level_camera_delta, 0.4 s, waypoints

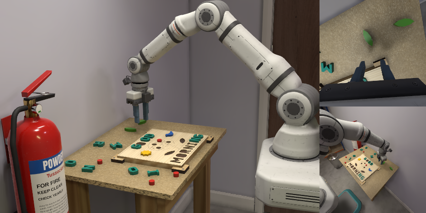R -90 514 1554, 1 100 -1, 68 0 73, 38. Base. Camera 579, -1 29 96, 100 3 0

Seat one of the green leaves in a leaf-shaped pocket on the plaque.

R452515535501476500500 B500500500
